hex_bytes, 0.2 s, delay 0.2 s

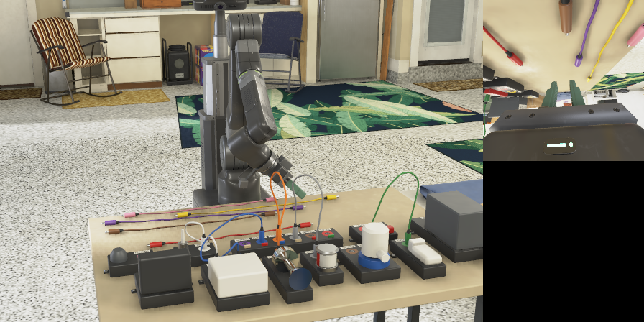R 157 641 1759, 69 70 17, -24 1 97, 24. Base. Camera 710, 0 30 96, 100 1 0

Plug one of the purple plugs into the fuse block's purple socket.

85A84384980E7B1820C91800800800
